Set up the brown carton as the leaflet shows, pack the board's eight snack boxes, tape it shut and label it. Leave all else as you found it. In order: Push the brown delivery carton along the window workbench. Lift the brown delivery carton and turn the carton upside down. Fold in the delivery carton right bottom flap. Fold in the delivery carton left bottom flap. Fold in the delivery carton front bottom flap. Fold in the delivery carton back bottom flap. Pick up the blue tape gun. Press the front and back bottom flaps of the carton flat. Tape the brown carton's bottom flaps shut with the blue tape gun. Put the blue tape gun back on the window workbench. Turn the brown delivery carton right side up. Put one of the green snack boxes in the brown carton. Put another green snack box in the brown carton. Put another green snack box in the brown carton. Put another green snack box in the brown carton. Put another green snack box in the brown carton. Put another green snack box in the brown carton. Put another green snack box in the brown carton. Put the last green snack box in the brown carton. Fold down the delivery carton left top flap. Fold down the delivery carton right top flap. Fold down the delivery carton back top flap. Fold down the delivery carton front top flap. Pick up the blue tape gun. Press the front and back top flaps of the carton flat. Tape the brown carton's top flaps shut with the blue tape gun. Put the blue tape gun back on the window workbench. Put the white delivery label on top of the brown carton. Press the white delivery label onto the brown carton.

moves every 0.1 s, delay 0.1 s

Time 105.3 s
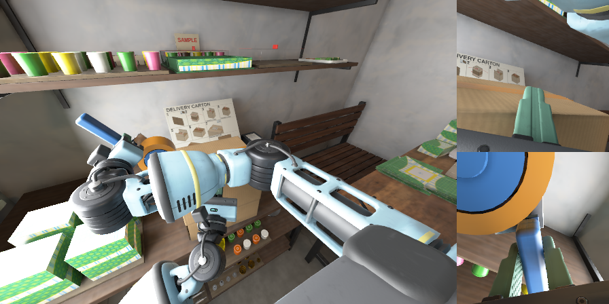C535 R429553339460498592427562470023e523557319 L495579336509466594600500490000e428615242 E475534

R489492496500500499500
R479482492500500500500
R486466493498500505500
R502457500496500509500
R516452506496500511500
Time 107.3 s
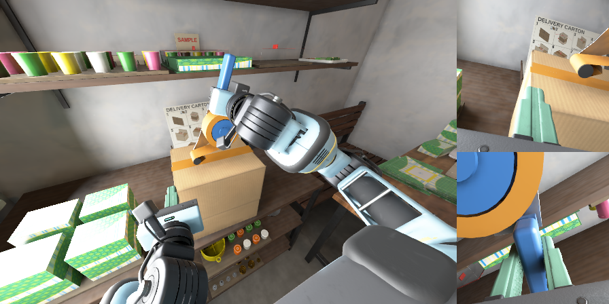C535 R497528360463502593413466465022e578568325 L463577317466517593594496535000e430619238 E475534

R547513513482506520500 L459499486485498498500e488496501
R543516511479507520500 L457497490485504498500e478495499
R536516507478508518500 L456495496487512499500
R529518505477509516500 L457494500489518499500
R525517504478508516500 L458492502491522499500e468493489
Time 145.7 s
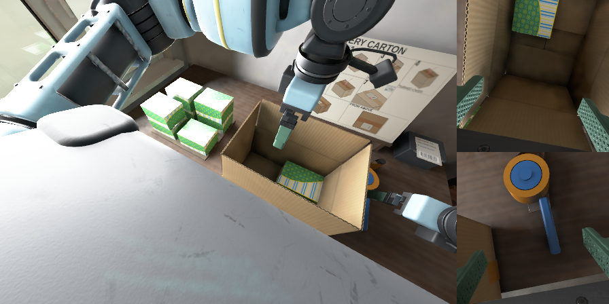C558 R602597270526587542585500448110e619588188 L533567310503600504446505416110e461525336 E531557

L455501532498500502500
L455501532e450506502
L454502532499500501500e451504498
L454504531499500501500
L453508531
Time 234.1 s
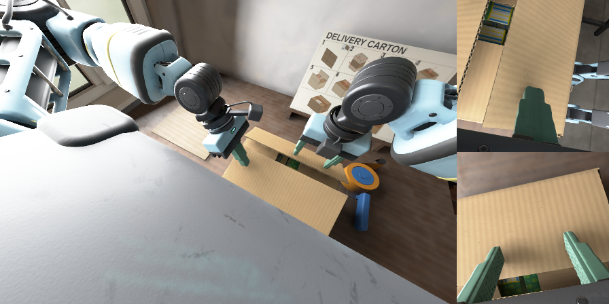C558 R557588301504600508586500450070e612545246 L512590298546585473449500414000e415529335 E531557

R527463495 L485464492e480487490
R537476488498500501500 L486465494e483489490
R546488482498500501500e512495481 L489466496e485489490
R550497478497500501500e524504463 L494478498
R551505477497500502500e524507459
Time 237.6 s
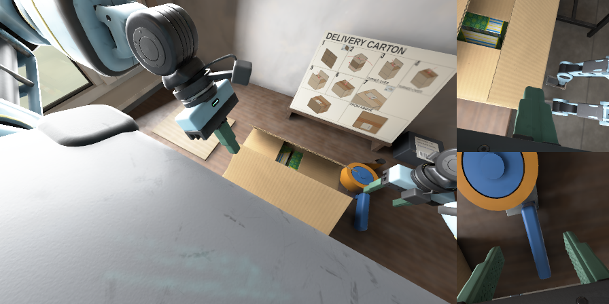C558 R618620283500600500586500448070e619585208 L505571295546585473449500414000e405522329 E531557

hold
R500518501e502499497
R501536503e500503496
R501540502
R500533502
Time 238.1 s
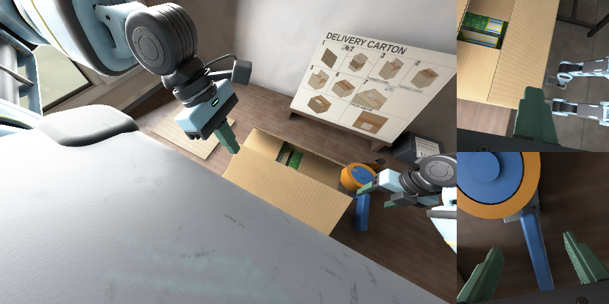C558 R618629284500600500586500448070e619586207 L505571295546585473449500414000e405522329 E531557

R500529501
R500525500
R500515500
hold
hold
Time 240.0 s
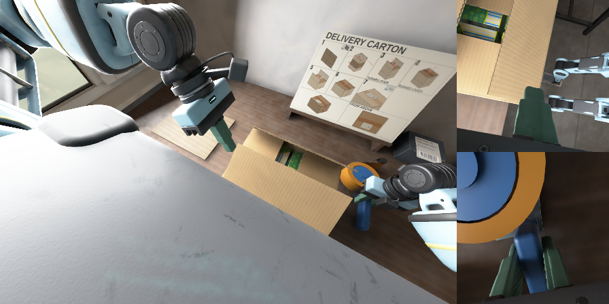C558 R618637284500600499586500449022e616590207 L501572298541585468449492414000e403523328 E531557

R513457499506485492500 L468509522483500510500
R517467498506481489500 L470508521483500509500
R519475498506479488500 L472507520484500508500e490509495
R519480498506478487500 L482505513490500506500
R518479498507479487500
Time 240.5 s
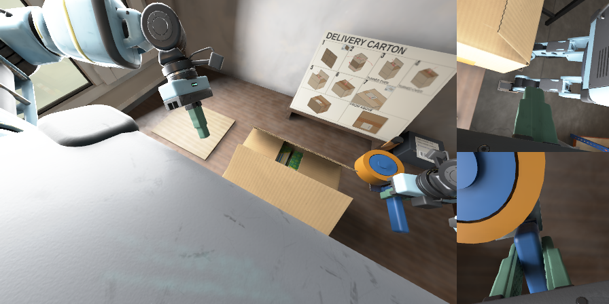C558 R626619283516598510597487477022e622581202 L485576309528577443454459421000e395532325 E531557

R518480498506480487500
R519480498505480486500 L500500499500500500500
R518480498504480485500 L500500500
R518479498504480485500
R518479498503480484500
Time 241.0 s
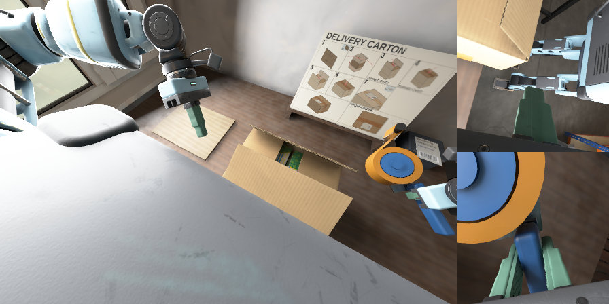C558 R636609282534590527591462513022e627574192 L485576309527577442454458422000e395532325 E531557

R518479498502481484500
R517479498502482483500
R517478498502482483500
R517479497501482483500
R517479497501483482500
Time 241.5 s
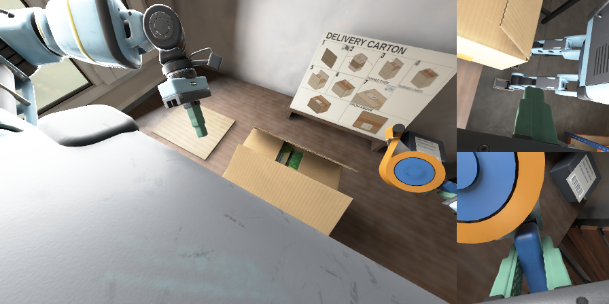C558 R646598281548576544565436541022e629566181 L485576309527577442454458422000e395532325 E531557

R517479497500484482500
R517478498500484481500
R517477498500484481500
R516478497500485481500
R516478497499486480500
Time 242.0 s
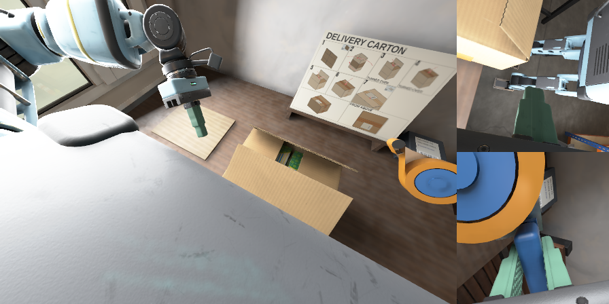C558 R655587279556558559523421556022e629558171 L485576309527577442454458422000e395532325 E531557

R516478497499486479500
R516478497499487479500
R516478497499488478500
R516479497499489478500
R516479496498489478500
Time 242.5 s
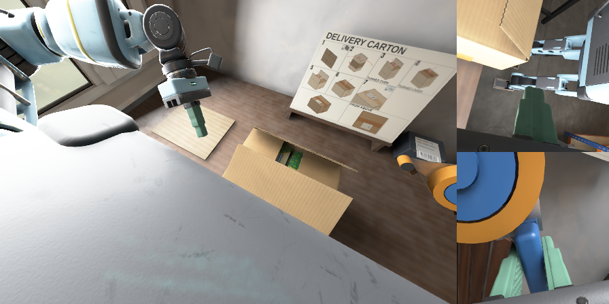C558 R664575278560536572475423559022e627551162 L485576309527577442454458422000e395532325 E531557

R515478496498490478500
R515477497499491477500
R515477497499492476500
R515478496499492476500
R515477496499493476500
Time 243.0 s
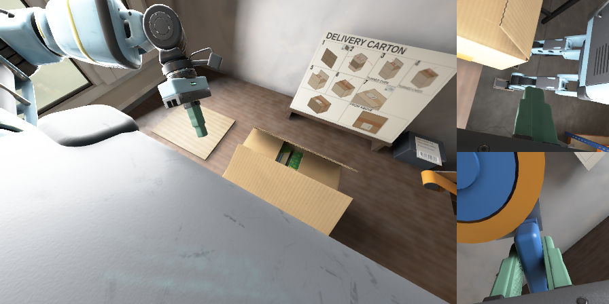C558 R672564276557512581436446554022e625546157 L485576309527577442454458422000e395532325 E531557

R514479496499494478500
R508487498499496486500
hold
hold
hold
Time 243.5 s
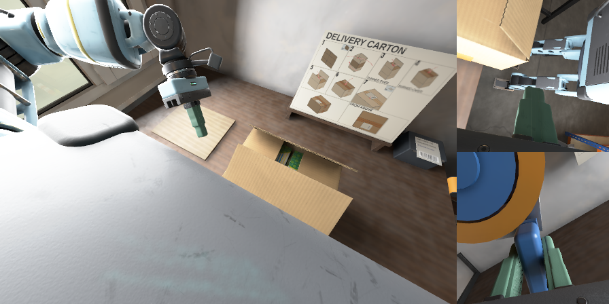C558 R677557275552500585420465549022e625544155 L485576309527577442454458422000e395532325 E531557

hold
hold
R500498499500500499500
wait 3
B498502500
B492506500
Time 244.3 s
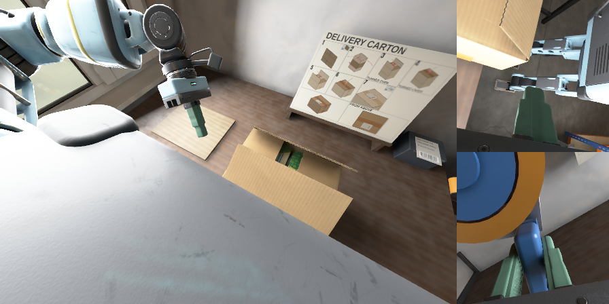C558 R677557275552500585420466549022e625544155 L485576309527577442454458422000e395532325 E531557

B484512501
B476519501
B468525501
R497497499500500500500 B462529501
B458532501
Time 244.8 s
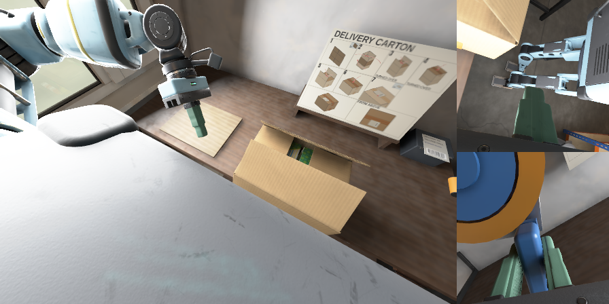C558 R677557275552500585420466549022e624544155 L485576309527577442454458422000e394532325 E531557

B456534502
B455535502
B455535502
B458532501
B462529501
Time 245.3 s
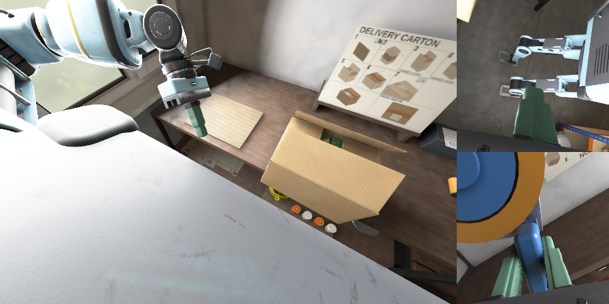C558 R677557275552500585420466549022e625544155 L485576309527577442454458422000e395532325 E531557

B467525501
B473521501
B481515501
B490508500
hold
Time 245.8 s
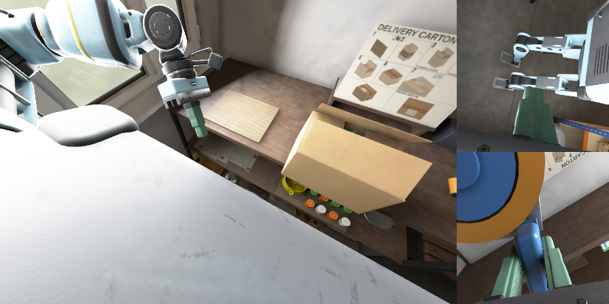C558 R677557275552500585420466549022e625544155 L485576310527577442454458422000e396532325 E531557

hold
R502500501
hold
hold
hold
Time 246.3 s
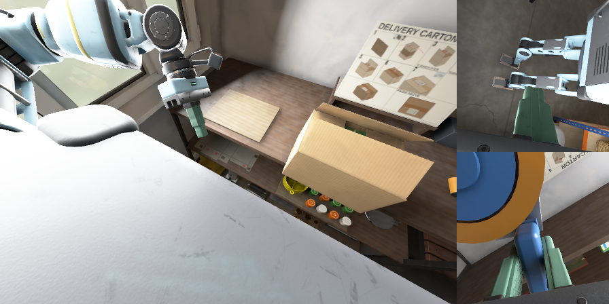C558 R677557275552500585420466549022e625544155 L485576309527577442454458422000e395532325 E531557

hold
E499499
E486496
E459488
E425478
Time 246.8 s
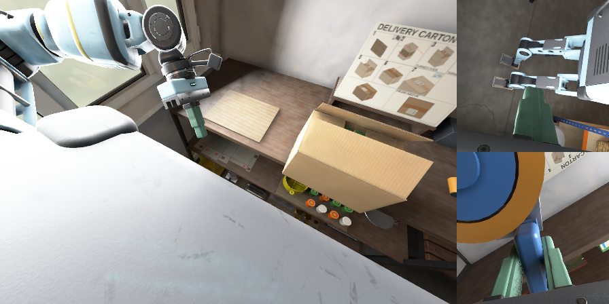C558 R677557277551500586419466548022e625544157 L484576309528577443455458421000e394532324 E530557

E393468
E371461
E362458
E366460
E385465
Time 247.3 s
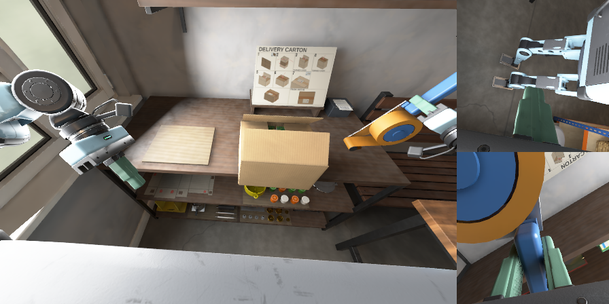C548 R628560359499500600406466499022e646547230 L447579288553577465502458409000e362535253 E499548

E415475
hold
hold
hold
hold
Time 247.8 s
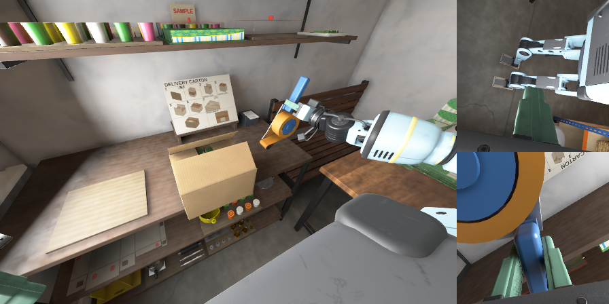C541 R561563400457500590415466460022e632550291 L427582258563577491540458419000e365538191 E474540

hold
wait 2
R498499500 L512499526503500501540
R495500500500501500500 L524497552506500503540
R496502502500501501500 L531497565507501504540e510483565
R497502501499500502500 L531497565507500504540e516484564
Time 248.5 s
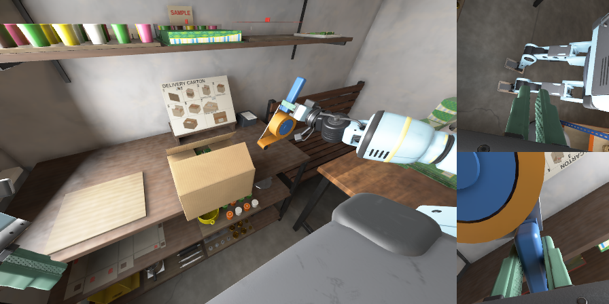C541 R559563401457500590415466460022e632551293 L432582268562579495541462417016e366535202 E473540

R497501499 L530497563508500504540e521487561
R497502497499500502500 L529497562508500504540e525490558
R498502498 L529497564508500504540e530493557
R499503499499500502500 L530498565508500504536e534495554
R498501499499500503500 L531497565508500504500e538495550
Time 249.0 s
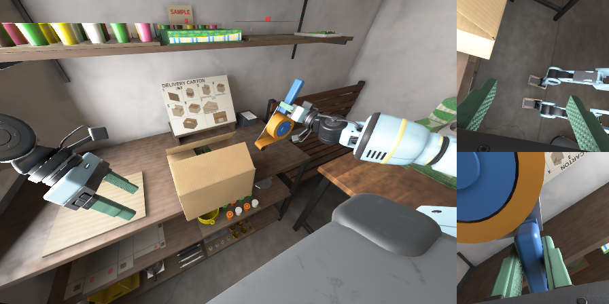C541 R558565400457501590416463461022e631552293 L448580302556583504543476413088e378529234 E473540

R498503499 L530500563507500504500e542499548
R498502499500500502500 L530500564508500504500e547502546
R498501499500500503500 L529499564508500504500e551504542
R498503498499499503500 L527499560507500504500e554507538
R498504498498499502500 L525501555507500504500e555510533
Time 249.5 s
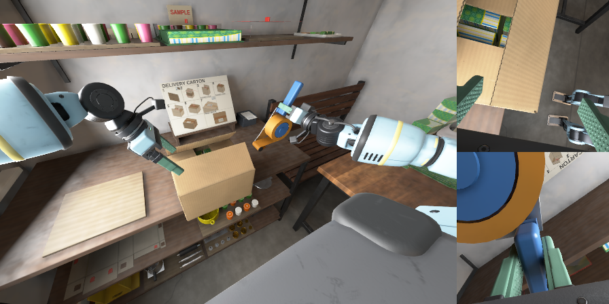C541 R557566400458499591418458461022e631553293 L464580336550586514543490410110e402529259 E473540

R499501499499500502500 L521509545506500503500e550513525
R498502499499500502500 L515523533504500503500
R498502499499500502500 L508535519503499502500
R498501499499500502500 L502542508
R497502498499500503500 L499542502
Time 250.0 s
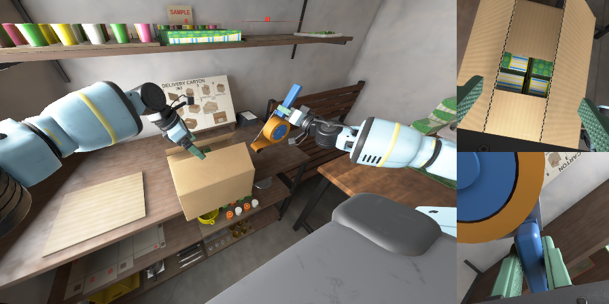C541 R556568399457500590420455462022e630554293 L474589357545587520542499409110e425538272 E473540

R497502498 L499538500
R498503499499500502500 L500533500
R499503500499500502500 L500529500e503513501
R499502500 L500520500
R500500501500500501500 L500512499
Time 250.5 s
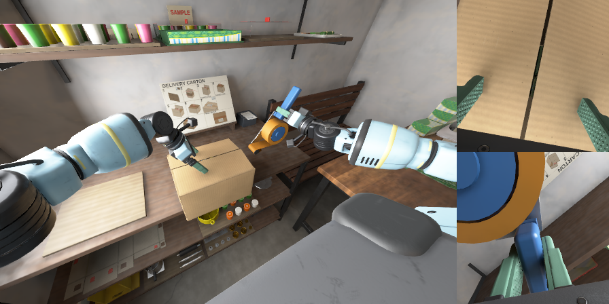C541 R555570399457500590421451463022e630555294 L474606358545586522543500410109e426548273 E473540

hold
hold
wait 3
R499499501
hold
hold
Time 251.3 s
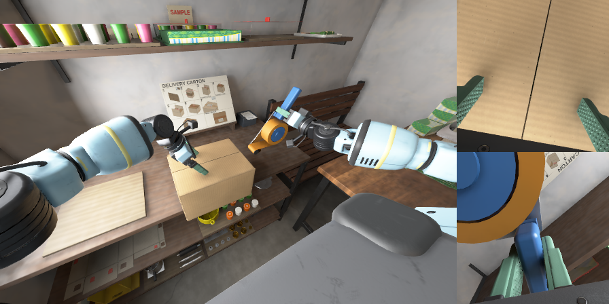C541 R555570399457500590422450463022e630555294 L474607358546586522543500410108e426548273 E473540

hold
hold
Le500510500
Le499517499
Le500519499
Le501518499
